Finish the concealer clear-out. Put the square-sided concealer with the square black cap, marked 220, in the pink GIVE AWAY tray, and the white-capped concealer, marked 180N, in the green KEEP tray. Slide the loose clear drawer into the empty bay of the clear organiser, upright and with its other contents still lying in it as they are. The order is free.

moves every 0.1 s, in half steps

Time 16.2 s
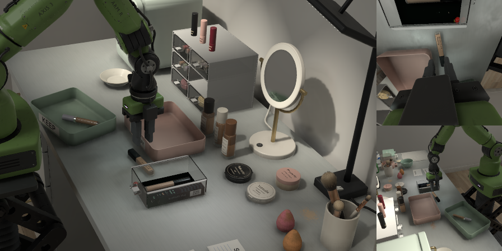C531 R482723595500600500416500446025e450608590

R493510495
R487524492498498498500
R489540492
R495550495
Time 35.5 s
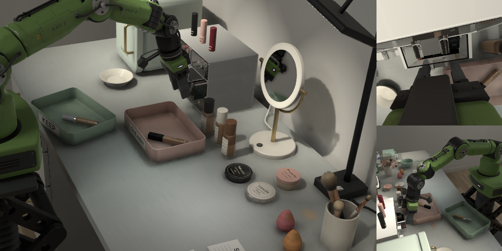C531 R508725667529595514544500410050e447640621

R534500515516500470500
R533498513514500472500
R527498510511500475500
R519498507508500483500
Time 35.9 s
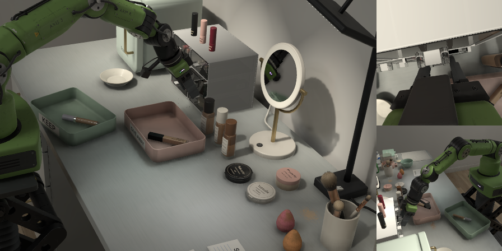C531 R515725670546586522544500410050e444639624

R515498506505500491500
R513496506
R510496501500500498500
R504498501
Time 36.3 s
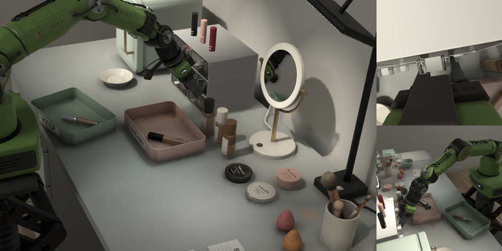C531 R517725671548584523544500410050e444641624

hold
hold
hold
R491490493
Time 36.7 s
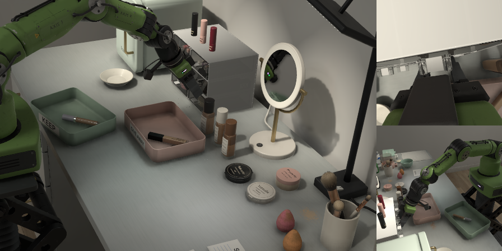C531 R517725671548584524544500410050e444641624

R478482485502500500504
R461474478500500500500
R453464475500500500512e461442507
R441454472e453432502
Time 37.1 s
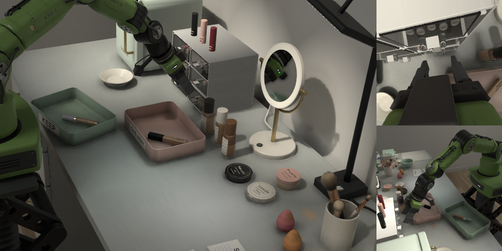C531 R508719667549584524544500410062e438631625

R436448467500500500510
R438450467
R448456471
R461468478
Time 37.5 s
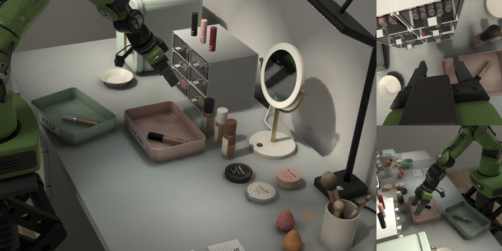C531 R496709661549584525545500411068e429616622

R474478486
R487488490
R495494495500500502503
hold
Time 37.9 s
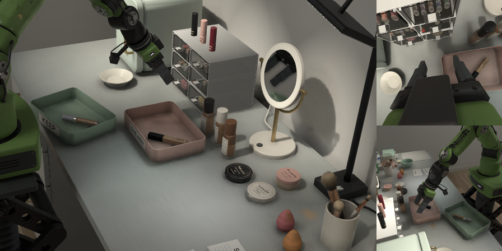C531 R494708660548584524545500410068e426612621

hold
hold
hold
hold
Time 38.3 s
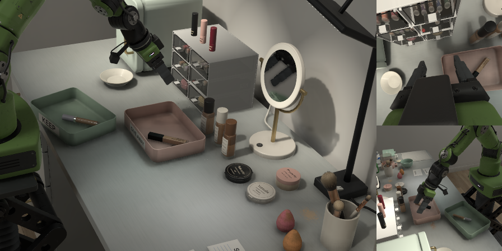C531 R494708660548584524545500410071e426612621

hold
hold
hold
hold
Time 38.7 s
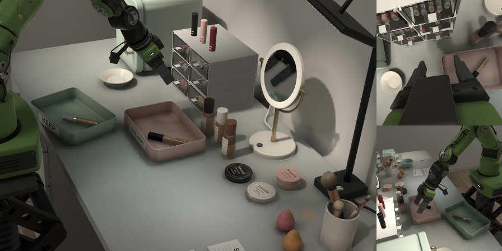C531 R494708660548584524545500410071e426612621

done
